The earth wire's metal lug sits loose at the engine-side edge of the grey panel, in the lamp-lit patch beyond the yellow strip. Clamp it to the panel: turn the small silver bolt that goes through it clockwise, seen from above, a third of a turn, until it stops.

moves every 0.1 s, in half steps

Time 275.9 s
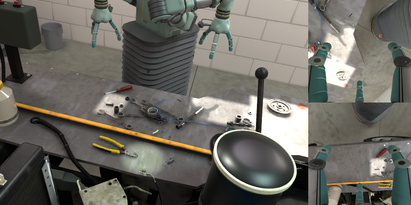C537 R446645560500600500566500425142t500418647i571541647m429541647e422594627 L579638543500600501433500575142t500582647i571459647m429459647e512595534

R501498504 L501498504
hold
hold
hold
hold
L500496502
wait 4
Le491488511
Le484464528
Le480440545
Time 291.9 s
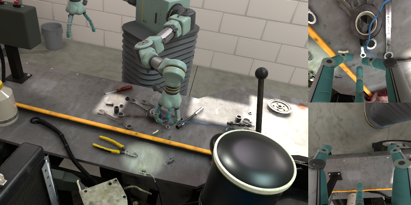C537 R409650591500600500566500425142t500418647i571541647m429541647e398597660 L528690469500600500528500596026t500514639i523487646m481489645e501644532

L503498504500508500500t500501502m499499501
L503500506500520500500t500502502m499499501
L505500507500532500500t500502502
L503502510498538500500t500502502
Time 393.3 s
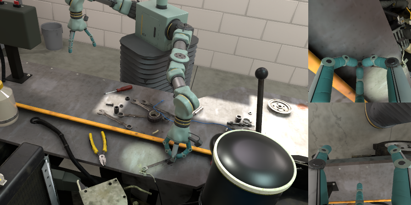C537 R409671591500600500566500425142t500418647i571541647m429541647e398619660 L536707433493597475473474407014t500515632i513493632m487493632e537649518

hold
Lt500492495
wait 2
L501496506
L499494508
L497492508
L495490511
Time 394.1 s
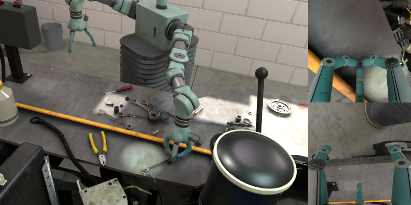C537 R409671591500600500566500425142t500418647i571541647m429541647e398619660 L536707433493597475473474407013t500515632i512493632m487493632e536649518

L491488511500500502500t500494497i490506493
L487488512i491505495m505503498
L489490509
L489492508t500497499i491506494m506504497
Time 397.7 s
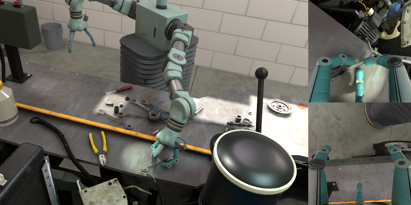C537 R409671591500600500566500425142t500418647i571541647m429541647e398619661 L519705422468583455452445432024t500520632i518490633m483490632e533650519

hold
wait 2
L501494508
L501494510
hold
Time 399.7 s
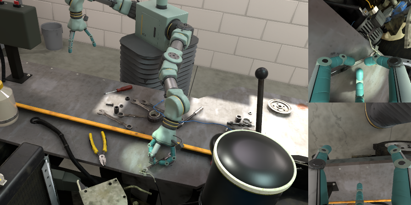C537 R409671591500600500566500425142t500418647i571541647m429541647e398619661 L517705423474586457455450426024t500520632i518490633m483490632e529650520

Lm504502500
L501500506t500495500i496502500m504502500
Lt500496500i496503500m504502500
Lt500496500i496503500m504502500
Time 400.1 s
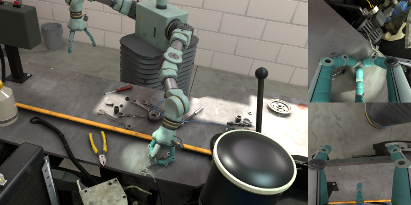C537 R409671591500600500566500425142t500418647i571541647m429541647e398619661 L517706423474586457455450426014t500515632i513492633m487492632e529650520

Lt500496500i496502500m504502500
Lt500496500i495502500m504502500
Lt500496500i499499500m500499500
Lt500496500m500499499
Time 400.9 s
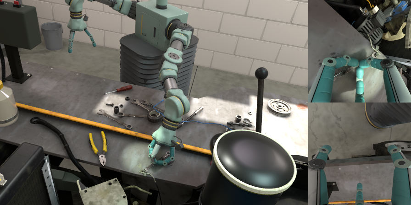C537 R409671591500600500566500425142t500418647i571541647m429541647e398619661 L517706423474586457455450426006t500506631i511495633m488494633e529650520

L501494508t500493494i486507489m514507490
L501492506497500504500i486506490
L501490506495500505500t500497498i488503492m512504493
L501490506t500502502i493499497m506500497
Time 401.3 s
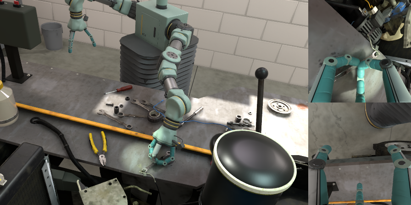C537 R409671591500600500566500425142t500418647i571541647m429541647e398619661 L517705424472585455456447427002t500503629i512498632m488496632e527649520

Lt500504503i495498499m504499499
hold
Lt500502501
Lt500498498i491502494m508503495
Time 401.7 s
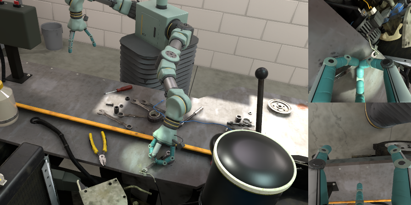C537 R409671591500600500566500425142t500418647i571541647m429541647e398619661 L517705424471584455456446428005t500506631i511496633m488495633e525649521

Lt500494496i487505490m512506491
L501496506500498500500t500493495i486505489m513506490
L499494506500494500500t500495496
L497494508498490500500t500500499i490501494m509502495
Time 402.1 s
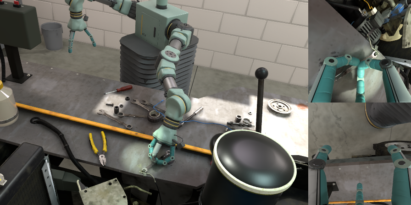C537 R409671591500600500566500425142t500418647i571541647m429541647e398619661 L517705424472584454458447427002t500503629i512498633m488496632e525649521

Lt500504502i496498498m503499498
L497494508496496503500
L501496506495498505500
L501496506493500507500t500500501i494500496m505501497
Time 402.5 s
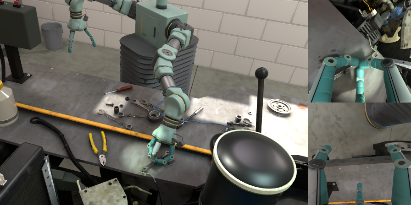C537 R409671591500600500566500425142t500418647i571541647m429541647e398619661 L517705424473583452460445427005t500506631i511497633m488495632e521647522

Lt500496498i489503493m510504494
Lt500493495i486505490m514506490
hold
Lt500499499i491500495m509503494
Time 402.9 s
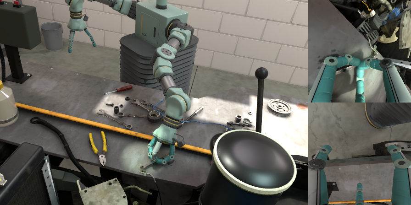C537 R409671591500600500566500425142t500418647i571541647m429541647e398619661 L517705424471582450462442428002t500503629i511499632m489495632e520647522

Lt500503502i496497499m503500498
hold
Li496497499
Lt500501501
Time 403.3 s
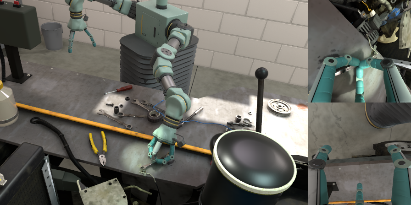C537 R409671591500600500566500425142t500418647i571541647m429541647e398619661 L517705424471582450461442428005t500506631i511497632m488493633e520647522

L500494502t500498499i492501496m507504495
Lt500495496i487503491m512507491
Lt500494496i486504491m513507490
L500496502t500498499i491501495m509504494
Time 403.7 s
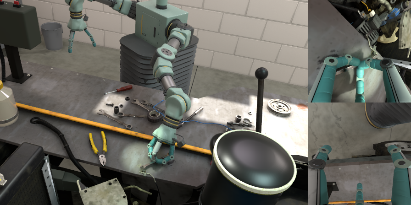C537 R409671591500600500566500425142t500418647i571541647m429541647e398619661 L517705424471582450461442428002t500504629i511499632m489495632e520647522

Lt500503502i496497499m503501498
hold
hold
hold
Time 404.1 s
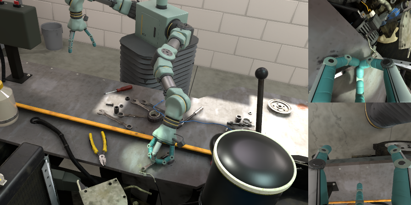C537 R409671591500600500566500425142t500418647i571541647m429541647e398619661 L517705424471582450461442428005t500506631i511497632m488494633e520647522

Lt500497498i491501495m509504494
Lt500493496i487504491m513507491
L501496506500498500500t500494496i486504491m513507490
L501494506500494500500t500497498i489502493m511505492
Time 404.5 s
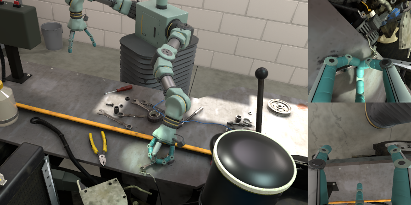C537 R409671591500600500566500425142t500418647i571541647m429541647e398619661 L517705424471582450462442428002t500503629i511499632m489495633e520647522

L499494506500492500500t500502501i494498498m505501497
L499494504500488500500t500499499i490500494m509504493
L499496504500488500500t500496497i486502491m513506490
L499496504500486500500
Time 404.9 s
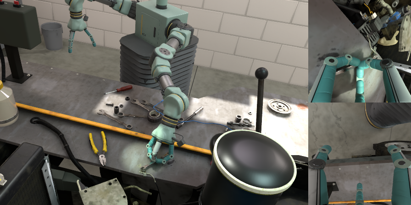C537 R409671591500600500566500425142t500418647i571541647m429541647e398619661 L516705424474582449466443425002t500504629i511499632m489495633e518647523

L499496504500488500500
hold
hold
Lt500498499i489501494m510505493
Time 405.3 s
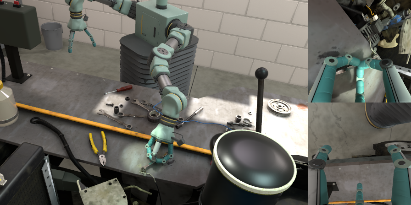C537 R409671591500600500566500425142t500418647i571541647m429541647e398619661 L516705424476582448470443424002t500503629i511499632m489495633e516647524

Lt500502502i494498498m505502497
Lt500503502i496497499m503500498
hold
Lt500502501m503501498
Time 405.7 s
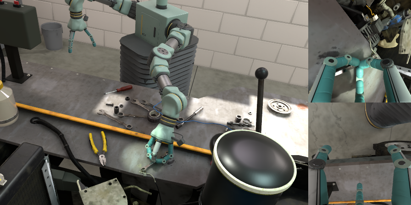C537 R409671591500600500566500425142t500418647i571541647m429541647e398619661 L516705424476582448470443424004t500506631i511498632m489494633e516647524

hold
L501496504500498498500t500498499i492501496m507504495
L501496504502496498500t500495497i489503493m511506492
L499498504503494496500t500496497i489502493m510505493
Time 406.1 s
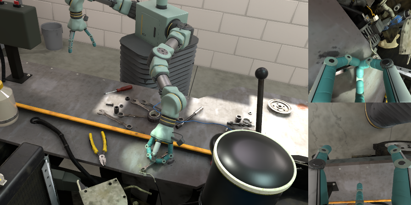C537 R409671591500600500566500425142t500418647i571541647m429541647e398619661 L516705424478582448470443423003t500504630i511499632m489494633e516647524

L499498504505492495500t500501500i494499497m505503496
Lt500503501i496497499m503501498
L500496502502496498500
Lt500501501
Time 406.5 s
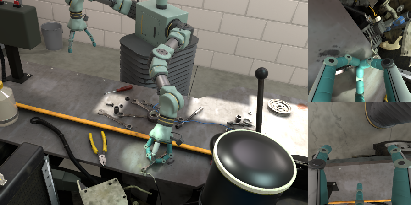C537 R409671591500600500566500425142t500418647i571541647m429541647e398619661 L516705424481584449472446421005t500507631i511498632m489494633e516648524

Lt500499500i495498498m504502497
Lt500497499i492500496m507503495
Lt500497498i491500495m508504494
Lt500501501i496498499m504501498
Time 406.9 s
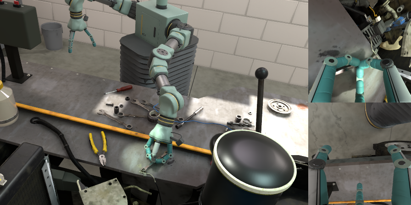C537 R409671591500600500566500425142t500418647i571541647m429541647e398619661 L516705424481584449472446421003t500505630i511498632m489494633e516648524

L501496504502498498500m503501498
L501496504503498496500
L501498504505494495500
L501498504505492495500t500499499i494499497m505503496
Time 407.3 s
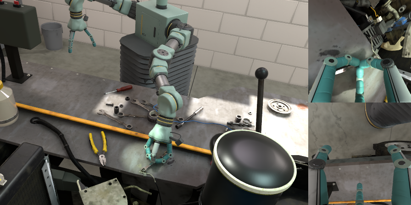C537 R409671591500600500566500425142t500418647i571541647m429541647e398619661 L516705424484585450472448419005t500507631i511498632m489494633e517649523

Lt500497498i491500495m508504495
L501496504502496498500
L501496506t500499499i493499496m506503496
Lt500502501i496497499m503501498
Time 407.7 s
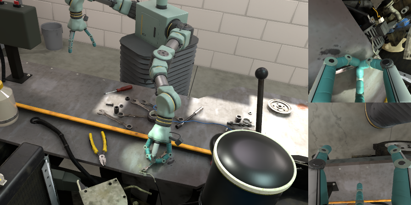C537 R409671591500600500566500425142t500418647i571541647m429541647e398619661 L516705424486586451474449418004t500505630i511498632m489494633e518649523

hold
hold
L501496504i496498498
Lt500498499i493500496m506503496
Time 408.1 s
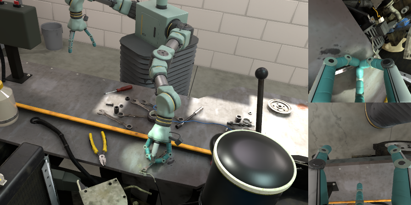C537 R409671591500600500566500425142t500418647i571541647m429541647e398619661 L516705424486586451474449418005t500507631i511498632m488494633e518649523

Lt500497498i491501495m508504495
L501498504t500497498
L501498504502500498500
Lt500502501i496498499m503501498
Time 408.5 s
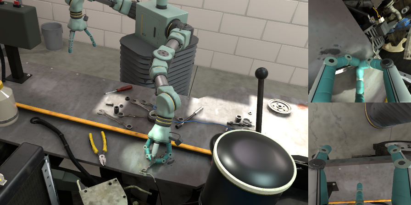C537 R409671591500600500566500425142t500418647i571541647m429541647e398619661 L516705424487586452473450418004t500505630i511498632m489494633e518650523

hold
hold
Lt500499500i494499497m505502497
Lt500497498i492500495m507504495
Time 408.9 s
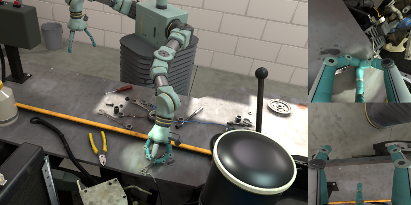C537 R409671591500600500566500425142t500418647i571541647m429541647e398619661 L516705424487587452473450417005t500507631i511498633m488494632e519650523

Li492502494m508504495
Lt500499499i493501495m507503496
Lt500505501i498498498m502500498
Lt500511503i503495500m497497500
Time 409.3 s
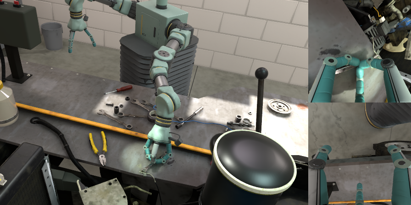C537 R409671591500600500566500425142t500418647i571541647m429541647e398619661 L516705424487587452473450417006t500508631i512498632m489494632e519650523

Lt500512503i505494501m496497501
Lt500508501i505493501m495497501
Li503496500
Li500498500m499499500
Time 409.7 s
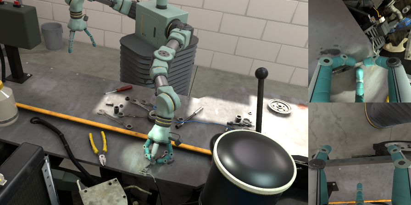C537 R409671591500600500566500425142t500418647i571541647m429541647e398619661 L516705424487587452473450417020t500518632i515491633m484491633e519650523

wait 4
L507496507
L515496510
L515494508
L511494505
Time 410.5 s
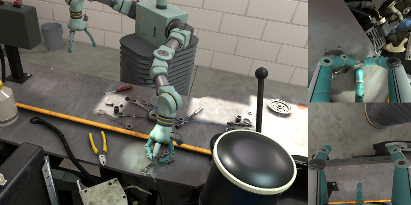C537 R409671591500600500566500425142t500418647i571541647m429541647e398619661 L518705424487587452473450418020t500518632i515491633m484491633e518649523

L506496501
L504496497
L501498496
L499496496
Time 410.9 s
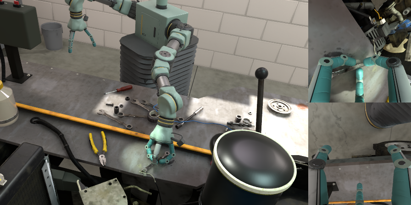C537 R409671591500600500566500425142t500418647i571541647m429541647e398619661 L518705423487587452473450417020t500518632i515491633m484491633e520650522

L499496496
L500496498
L500496500
hold
